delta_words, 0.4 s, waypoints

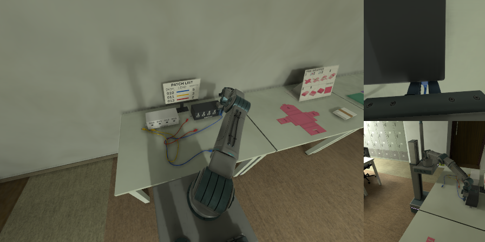R 337 765 748, -1 100 -2, 97 2 26, 12. Base. Camera 812, 0 76 65, 100 0 0

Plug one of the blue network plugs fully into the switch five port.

R down 1 away 3 tipaway 0 open 15 B501500500
